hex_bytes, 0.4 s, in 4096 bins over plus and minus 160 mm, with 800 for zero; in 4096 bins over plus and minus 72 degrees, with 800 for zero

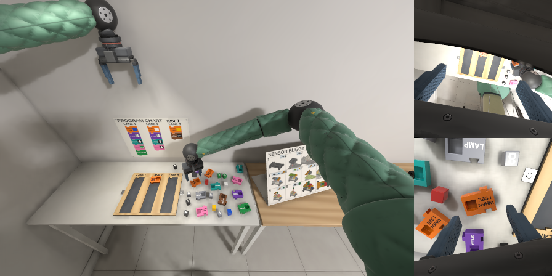R -78 697 491, -1 100 1, -91 0 -42, 70. L -346 184 606, 0 100 0, 100 0 0, 110. Camera 759, 0 63 77, 100 0 0

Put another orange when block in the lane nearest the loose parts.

81F7CA80D80C8047EF5C98047FD804800800800000
